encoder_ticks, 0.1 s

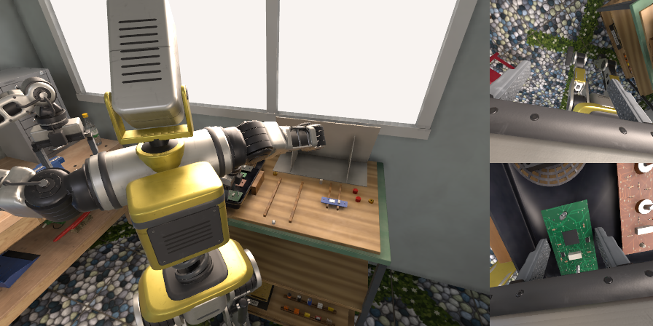R joints 40 66 -73 123 -126 67 15, 329 -233 42, 13 12 -98, 70 -71 0, 65. L joints 118 65 -86 130 -61 104 -110, 290 230 370, 0 0 -100, 0 -100 0, 110. Torso joints 455. Base. Camera -498 26 768, 77 -32 -56, -41 -91 -5
2498,2798,1217,3451,616,2806,2213,65,3396,2786,1069,3531,1354,3232,792,110,455,0,0,2048

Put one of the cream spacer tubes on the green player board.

2519,2829,1238,3494,653,2834,2214,65,3396,2786,1069,3531,1354,3232,792,110,455,0,0,2048
